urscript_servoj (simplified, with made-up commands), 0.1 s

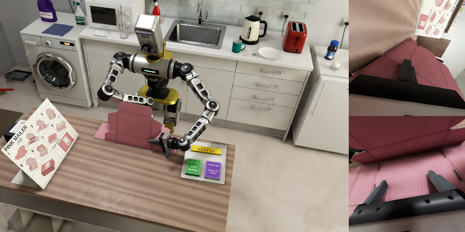R joints 83 -1 -125 119 -161 103 131, 375 22 17, 86 5 -52, 6 -100 0, 110. L joints 64 48 -83 73 -23 66 -12, 479 126 69, -9 -96 -26, -3 -26 97, 0. Torso joints 430. Base. Camera 1682 557 1373, -73 -18 -65, -26 96 3
right: servoj([1.4463, -0.0198, -2.1745, 2.0843, -2.8090, 1.7982, 2.2835])
right: rq_move(1)
left: servoj([1.1101, 0.8327, -1.4416, 1.2726, -0.4020, 1.1576, -0.2152])
left: rq_move(255)
set_torso([0.430])
set_base([0.000, 0.000, 0.0000])

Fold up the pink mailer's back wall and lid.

right: servoj([1.4424, -0.0290, -2.2053, 2.0683, -2.8029, 1.7710, 2.3124])
left: servoj([1.1355, 0.9092, -1.4883, 1.4283, -0.4785, 1.0287, -0.1333])
left: rq_move(253)
set_torso([0.429])
set_base([0.000, 0.000, -0.0001])
